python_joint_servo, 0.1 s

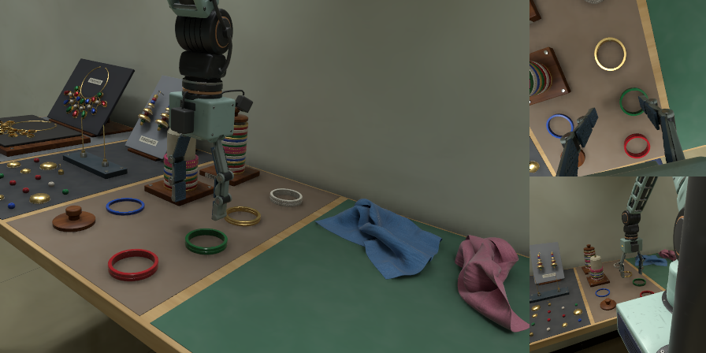R joints 24 38 20 110 -22 35 12, 491 -65 66, 1 0 -100, -3 -100 0, 90. Torso joints 375. Base. Camera 14 -524 355, 78 53 -34, 59 -80 9
arm.servo_j([0.423, 0.668, 0.355, 1.918, -0.386, 0.616, 0.213])
arm.gripper.move(0.090)
torso.move(0.375)
base.move(0.000, 0.000, 0.000)

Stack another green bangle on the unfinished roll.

arm.servo_j([0.492, 0.686, 0.356, 1.937, -0.424, 0.587, 0.181])
